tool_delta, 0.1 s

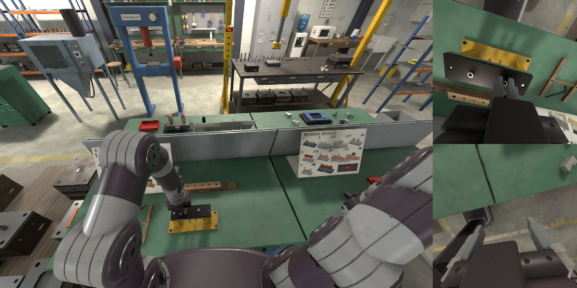R 493 600 224, 0 100 0, 100 0 2, 94. L -155 708 300, 0 100 0, -98 0 -18, 11. Base. Camera 858, 0 69 72, 100 0 0

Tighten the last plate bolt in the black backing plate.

R500500500500500500500 L500500499500500500510 B500500500
